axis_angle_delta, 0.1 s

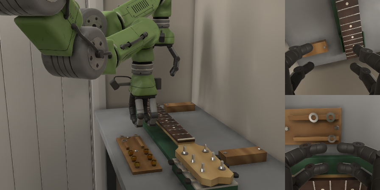R 364 180 904, 0 -1 -100, -2 100 -1, 14, tips 18 -15 130, 18 15 130, -18 14 130, -18 -14 130. L 482 413 1014, 0 0 -100, -97 26 0, 66, tips 19 41 146, 18 -41 146, -18 -41 146, -18 41 146. Base. Camera 159 -706 1222, 22 94 -24, 97 -23 0

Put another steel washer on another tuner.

right position: 0.0 -0.2 -0.8; rotation: 0.96 -0.08 0.28 0.5; gripper: 1.4; thumb: 0.0 -0.1 0.0; index: 0.0 0.1 0.0; middle: 0.0 0.0 0.0; ring: 0.0 0.0 0.0
left position: 0.0 -0.1 0.0; gripper: 6.6; thumb: 0.0 0.0 0.0; index: 0.0 -0.1 0.0; middle: 0.0 -0.1 0.0; ring: 0.0 0.1 0.0
base: 0.0 0.0 0.0
